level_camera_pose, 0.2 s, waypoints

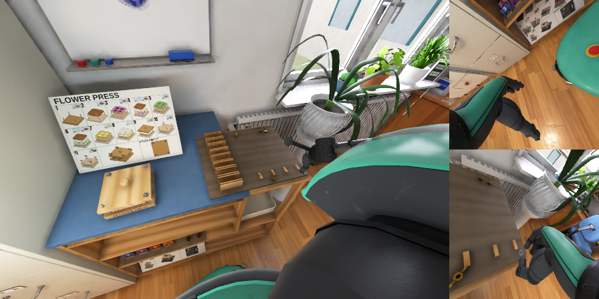R 334 507 407, 2 100 0, 50 0 87, 11, tips 17 29 107, 17 65 108, 7 44 74, -9 40 66, -21 39 59. L -328 912 -265, 2 92 -39, 52 -34 -78, 96, tips 15 12 123, 21 -106 124, 4 -106 125, -13 -107 122, -28 -104 102. Base. Head -33 43. Camera 1368, 2 72 70, 100 -3 0
R584627352502600500550500587011t500500500i500500500m500500500r500500500l500500500 L418728184502592461552466422096t500500500i500500500m500500500r500500500l500500500 B500500500 E500500

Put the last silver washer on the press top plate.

R593631354501600500556499583011r500500499l500500499
